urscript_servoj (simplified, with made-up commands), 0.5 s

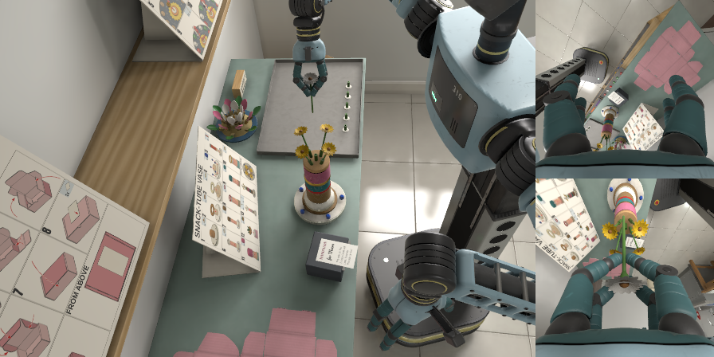R joints 122 83 -108 128 -67 77 60, 383 -226 483, 11 39 -91, -96 27 0, 1, tips 19 -10 131, 19 8 131, -19 7 131, -19 -6 131. L joints 110 88 -82 108 -80 116 39, 369 428 544, 0 0 -100, 96 28 0, 112, tips 19 66 131, 19 -66 131, -19 -66 131, -19 66 131. Torso joints 905. Base. Camera 554 652 1362, 0 -58 -81, -97 20 -14
right: servoj([2.1275, 1.4523, -1.8929, 2.2369, -1.1753, 1.3454, 1.0517])
right: rq_move(252)
right: set_thumb([0.019, -0.010, 0.131])
right: set_index([0.019, 0.008, 0.131])
right: set_middle([-0.019, 0.007, 0.131])
right: set_ring([-0.019, -0.006, 0.131])
left: servoj([1.9121, 1.5315, -1.4366, 1.8929, -1.3977, 2.0162, 0.6806])
left: rq_move(0)
left: set_thumb([0.019, 0.066, 0.131])
left: set_index([0.019, -0.066, 0.131])
left: set_middle([-0.019, -0.066, 0.131])
left: set_ring([-0.019, 0.066, 0.131])
set_torso([0.905])
set_base([0.000, 0.000, 0.0000])

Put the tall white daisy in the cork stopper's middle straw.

right: servoj([2.0572, 1.1833, -1.9715, 2.2099, -1.2181, 1.0998, 1.1357])
right: rq_move(254)
right: set_thumb([0.019, -0.008, 0.130])
right: set_index([0.019, 0.005, 0.130])
right: set_middle([-0.019, 0.003, 0.130])
right: set_ring([-0.019, -0.003, 0.130])
left: servoj([1.9115, 1.5337, -1.4370, 1.8960, -1.3965, 2.0145, 0.6820])
set_base([0.000, 0.000, 0.0002])
